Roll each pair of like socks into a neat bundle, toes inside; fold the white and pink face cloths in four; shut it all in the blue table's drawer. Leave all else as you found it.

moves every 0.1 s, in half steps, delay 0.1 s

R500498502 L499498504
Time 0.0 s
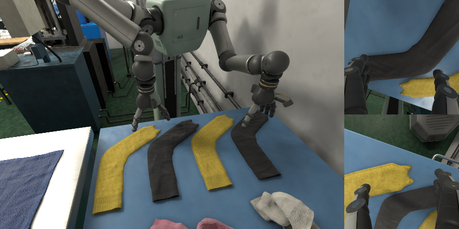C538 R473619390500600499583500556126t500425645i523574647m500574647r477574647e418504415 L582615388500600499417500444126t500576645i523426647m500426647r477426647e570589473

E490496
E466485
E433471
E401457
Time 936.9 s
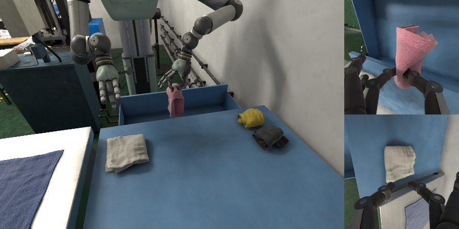C538 R443593384520579442526438425024t500478645i523602629m500520646r477603629e378578477 L499612442468589468591538516004t500511644i523422645m500490647r477422645e576538516

L486538513499500504500
L486538513
L486538513499500502500
L489538511499500502500
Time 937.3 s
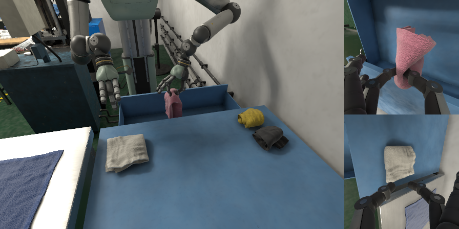C538 R443593384520579442526438425024t500478645i523602629m500520646r477603629e378578477 L496621444466589468590540516004t500511644i523422645m500490647r477422645e575542518

L489538509499500504500
L490540506
L493540502
L494540500499500502500
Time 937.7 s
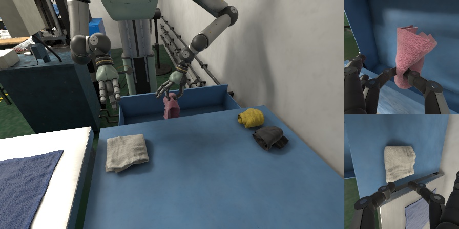C538 R443593384520579442526438425024t500478645i523602629m500520646r477603629e378578477 L494630446465588468590542516004t500511644i523422645m500490647r477422645e572546519

L496536501
L495524503
hold
hold
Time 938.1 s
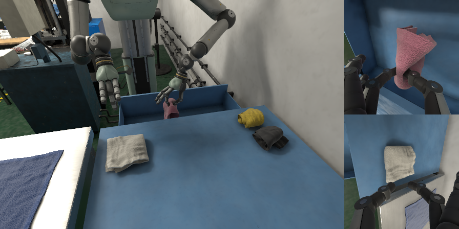C538 R443593384520579442526438425024t500478645i523602629m500520646r477603629e378578477 L494637446464587468589543515004t500511644i523422645m500490647r477422645e571548520

hold
L500498500
hold
hold
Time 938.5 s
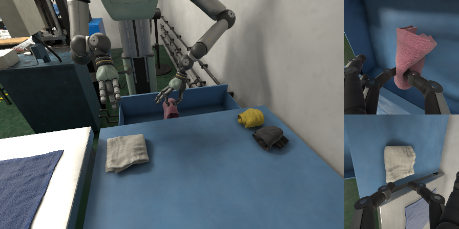C538 R443593384520579442526438425024t500478645i523602629m500520646r477603629e378578477 L494637445464587468589542516004t500511644i523422645m500490647r477422645e571548520

hold
hold
hold
hold
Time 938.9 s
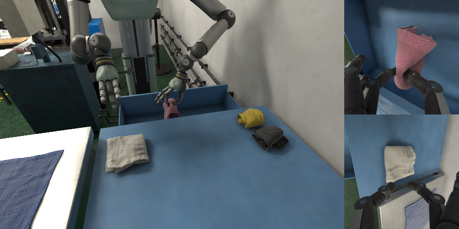C538 R443593384520579442526438425024t500478645i523602629m500520646r477603629e378578477 L494637445464587468589542515004t500511644i523422645m500490647r477422645e571548520

hold
hold
hold
hold
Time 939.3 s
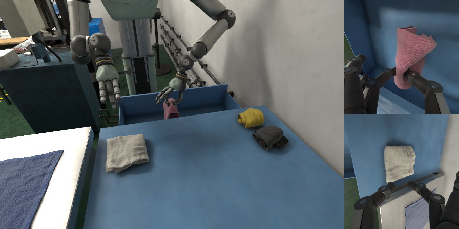C538 R443593384520579442526438425024t500478645i523602629m500520646r477603629e378578477 L494637445464587468589542516004t500511644i523422645m500490647r477422645e571548520

hold
hold
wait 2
L503510503499500504500
L509522505498500506500
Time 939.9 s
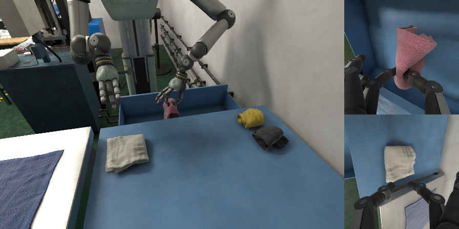C538 R443593384520579442526438425024t500478645i523602629m500520646r477603629e378578477 L494638445463587467589544515004t500511644i523422645m500490647r477422645e571549520

L513528506498500506500
L512526503498498508500
L515524504498498508500
L521520506498500508500
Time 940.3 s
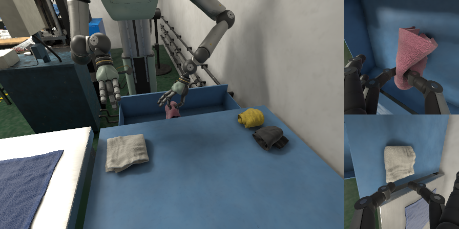C538 R443593384520579442526438425024t500478645i523602629m500520646r477603629e378578477 L497644446459585466586548516004t500511644i523422645m500490647r477422645e571549523

L523518508498500508500
L523518506498500508500
L525518507498500506500
L523518506498500506500
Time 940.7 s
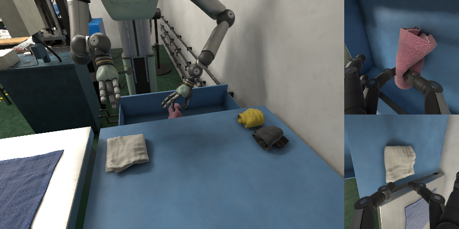C538 R443593384520579442526438425024t500478645i523602629m500520646r477603629e378578477 L502648447454582465584553515003t500511644i523422645m500490647r477422645e572549526

L523518506500500508500
L523516506500500508500
L523516506498500508500
L523516506498500508500
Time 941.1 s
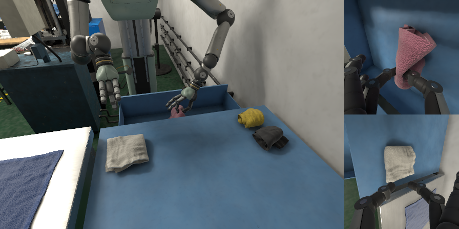C538 R443593384520579442526438425024t500478645i523602629m500520646r477603629e378578477 L508652448450579465580558514003t500511643i523422645m500490647r477422645e572549527

L525516507498500508500
L523516506498500508500
L525516507498500508500
L525516507498500508500
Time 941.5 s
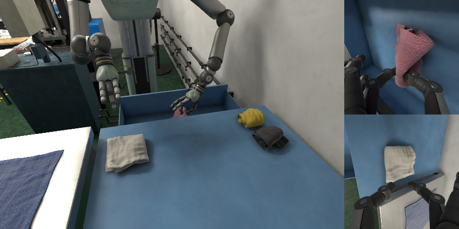C538 R443593384520579442526438425024t500478645i523602629m500520646r477603629e378578477 L513656449445575464577563513003t500510643i523422645m500490647r477422645e572549528

L523516506500500508500
L523516506500500508500
L525516507498500508500
L525516507498500508500
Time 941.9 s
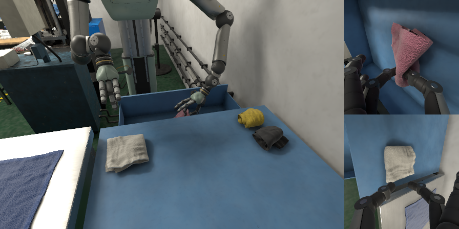C538 R443593384520579442526438425024t500478645i523602629m500520646r477603629e378578477 L519660450440571463573568513003t500510643i523422645m500490647r477422645e571551528

L525514507498500508500
L525514507498498506500
L525516507500498506500
L525514507500500508500
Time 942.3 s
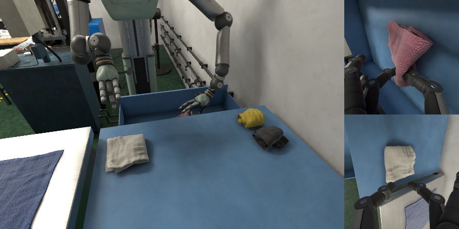C538 R443593384520579442526438425024t500478645i523602629m500520646r477603629e378578477 L525663452437568462569571513003t500510643i523422645m500490647r477422645e569553527

L525514507498500508500
L521514506498500506500
L514508504
hold
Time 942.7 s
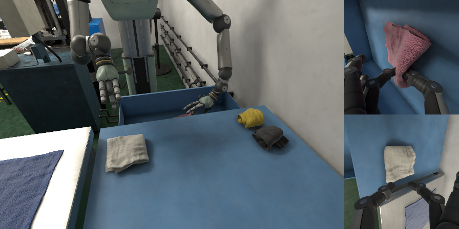C538 R443593384520579442526438425024t500478645i523602629m500520646r477603629e378578477 L529666453434564462566575512003t500510643i523422645m500490647r477422645e567555525

hold
hold
hold
L494486500
L488476499502502499500
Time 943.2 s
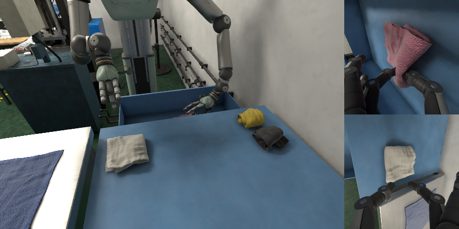C538 R443593384520579442526438425024t500478645i523602629m500520646r477603629e378578477 L529665452434565462566574512003t500510643i523422645m500490647r477422645e568554525

L484472498502504499500
L482472497502504499500
L484474498e514482495
L484474498502502501500e512482495
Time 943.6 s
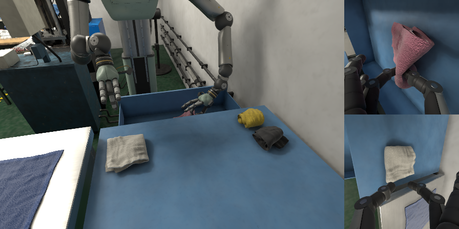C538 R443593384520579442526438425024t500478645i523602629m500520646r477603629e378578477 L526660452434566465567573512003t500510643i523422645m500490647r477422645e571550526

L482474499504504501500
L484474500504504499500
L484474500
L482474497502502499500
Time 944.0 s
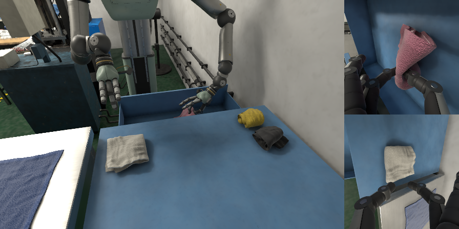C538 R443593384520579442526438425024t500478645i523602629m500520646r477603629e378578477 L523655451433567468567573512003t500510643i523422645m500490647r477422645e573547526

L482474497502504499500
L483476495502504501500
L488486499502502501500
hold
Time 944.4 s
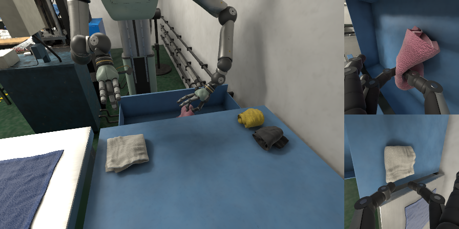C538 R443593384520579442526438425024t500478645i523602629m500520646r477603629e378578477 L520651451433568471568572512003t500510643i523422645m500490647r477422645e574545525

hold
hold
hold
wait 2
L489488501499500502500
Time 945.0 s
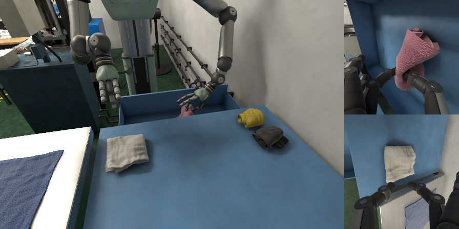C538 R443593384520579442526438425024t500478645i523602629m500520646r477603629e378578477 L520651451433568471568572512003t500510643i523422645m500490647r477422645e574545525

L481478503500502506500
L478474506500502506500
L479474507500502506500
L478476506502502507500
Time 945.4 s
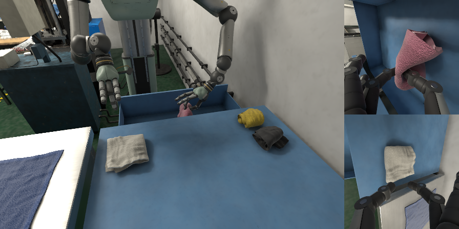C538 R443593384520579442526438425024t500478645i523602629m500520646r477603629e378578477 L516647451430566471566575512003t500510643i523422645m500490647r477422645e575544526

L476478504502502507500
L472482503500504508500
L472488505500504508500
L467490506500502508500
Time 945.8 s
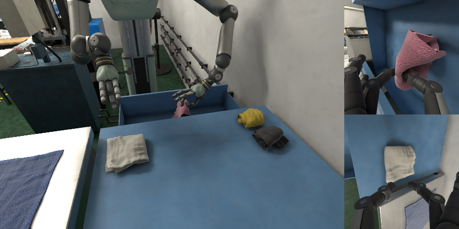C538 R443593384520579442526438425024t500478645i523602629m500520646r477603629e378578477 L511643452426562474562578511003t500510643i523422645m500490647r477422645e575544526

L467490506500502506500
L467490506500502508500
L468490504500502508500
L470492504500502506500
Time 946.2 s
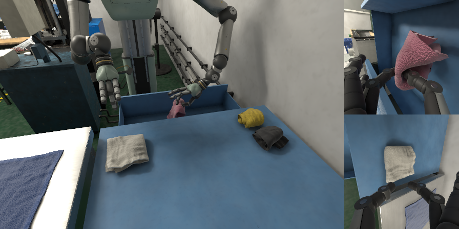C538 R443593384520579442526438425024t500478645i523602629m500520646r477603629e378578477 L504641453422558475557581510003t500510643i523422645m500489647r477422645e574546526

L468490504500502508500
L468490504500502508500
L470490504500502506500
L481494503501502504500
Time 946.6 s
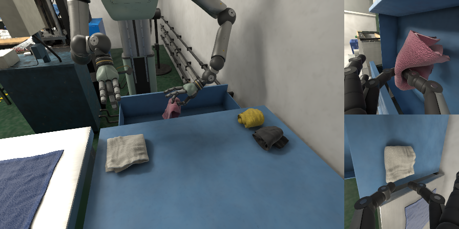C538 R443593384520579442526438425024t500478645i523602629m500520646r477603629e378578477 L498639453419553476553584509003t500510643i523422645m500489647r477422645e572548526

hold
hold
hold
hold
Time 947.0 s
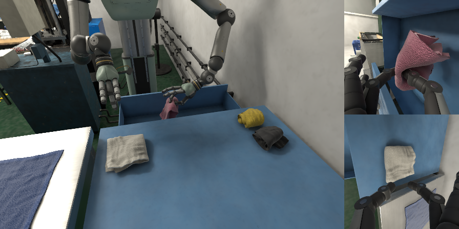C538 R443593384520579442526438425024t500478645i523602629m500520646r477603629e378578477 L496639453418552477552585509003t500510643i523422645m500489647r477422645e572548525

hold
hold
hold
hold
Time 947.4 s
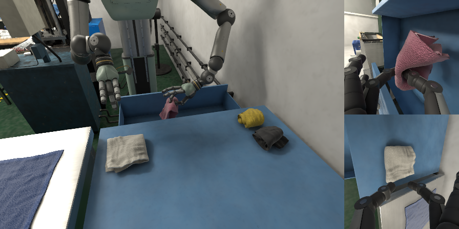C538 R443593384520579442526438425024t500478645i523602629m500520646r477603629e378578477 L496639453418552477552585509003t500510643i523422645m500489647r477422645e572548525

hold
hold
hold
hold
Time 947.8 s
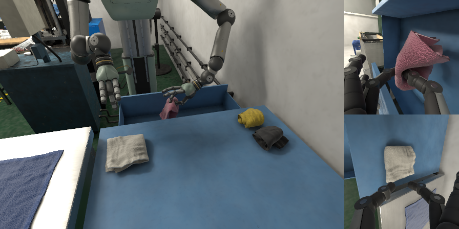C538 R443593384520579442526438425024t500478645i523602629m500520646r477603629e378578477 L496639453418552477552585509003t500510643i523422645m500489647r477422645e572548525

hold
hold
hold
hold
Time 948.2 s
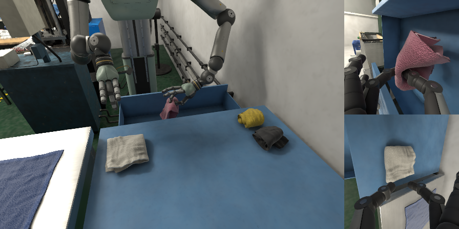C538 R443593384520579442526438425024t500478645i523602629m500520646r477603629e378578477 L496639453418552477552585509003t500510643i523422645m500489647r477422645e572548525

hold
hold
hold
hold
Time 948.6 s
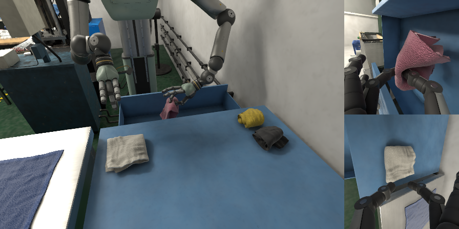C538 R443593384520579442526438425024t500478645i523602629m500520646r477603629e378578477 L496639453418552477552585509003t500510643i523422645m500489647r477422645e572548525

hold
hold
hold
hold
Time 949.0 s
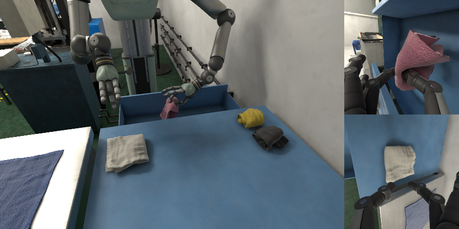C538 R443593384520579442526438425024t500478645i523602629m500520646r477603629e378578477 L496639453418552477552585509003t500510643i523422645m500489647r477422645e572548525

hold
hold
hold
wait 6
L496496499498496493500
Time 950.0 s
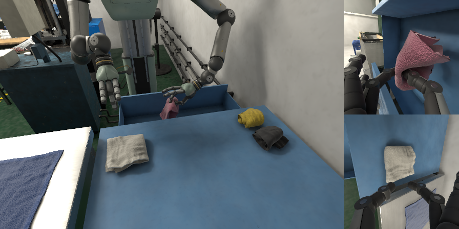C538 R443593384520579442526438425024t500478645i523602629m500520646r477603629e378578477 L496639453418552477552585509003t500510643i523422645m500489647r477422645e572548525

L493492496495492488500
L493490496494492486500
L493490496494492486500
L493490494494490486500
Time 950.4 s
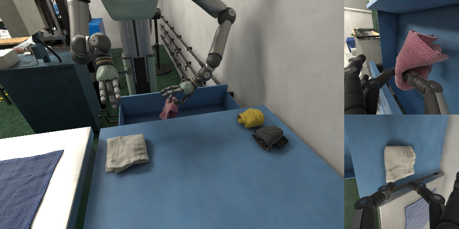C538 R443593384520579442526438425024t500478645i523602629m500520646r477603629e378578477 L495638452425559470559580509003t500510643i523422645m500489647r477422645e574546529

L493492494494492486500
L493492494494492484500
L493490494494490486500
L493490496494490486500
